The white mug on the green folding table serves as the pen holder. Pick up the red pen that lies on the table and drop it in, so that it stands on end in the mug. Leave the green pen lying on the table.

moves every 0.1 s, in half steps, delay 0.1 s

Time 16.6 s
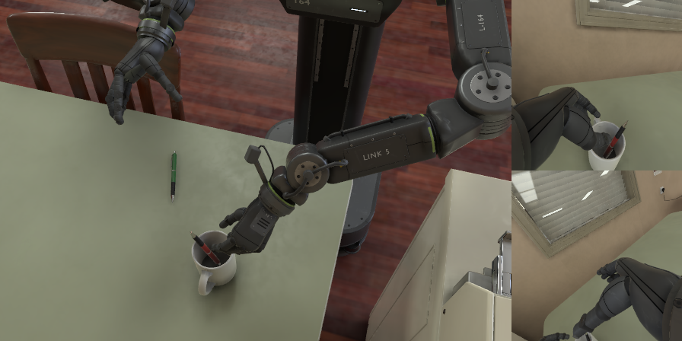C557 R451642375535540415407504464081t513490603i518589604m503590605r489590602l476588586e413645477 L480684337435574517526501597023t512487605i512438606m505464561r492466554l482467548e585639371

L574436483t500518499i500483499
L557450489t500516499i500484499r500500501l501500501
L537464493i501486498l501500501
L520480496
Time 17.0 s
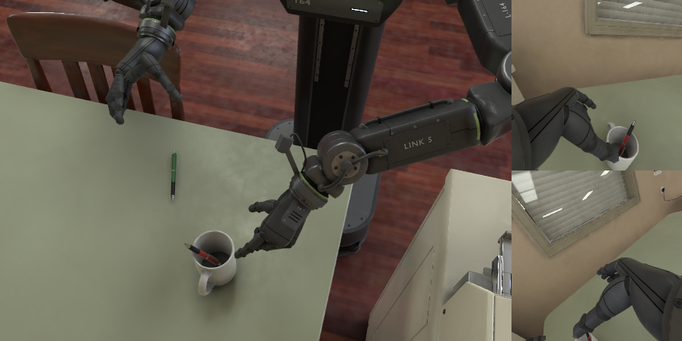C557 R452642375535540415407504464081t513490603i518589604m503590605r489590602l476588586e413645477 L491674334435574517526501597055t512508604i512416605m505464562r492466555l482467549e597630371

hold
Lt500501500
hold
hold
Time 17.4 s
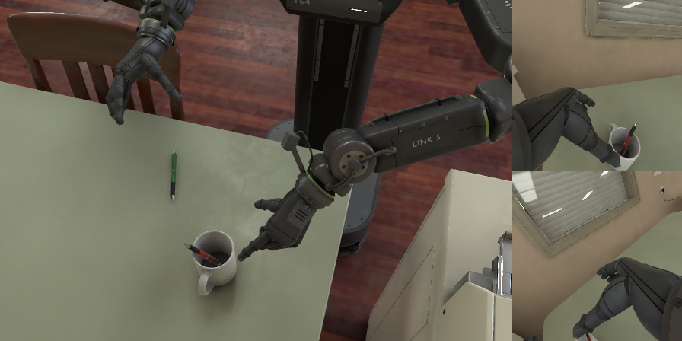C557 R451642375535540415407504464081t513490603i518589604m503590605r489590602l476588586e413645477 L493673334435574517526500597060t512510603i513412604m505464562r492466556l482467550e599628371

hold
hold
hold
hold
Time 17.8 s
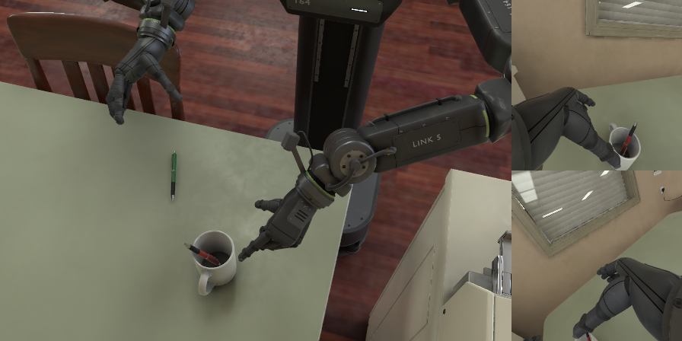C557 R451642375535540415407504464081t513490603i518589604m503590605r489590602l476588586e413645477 L493673334435574517526500597060t512511603i513412604m505464562r492466556l482467550e599628371

hold
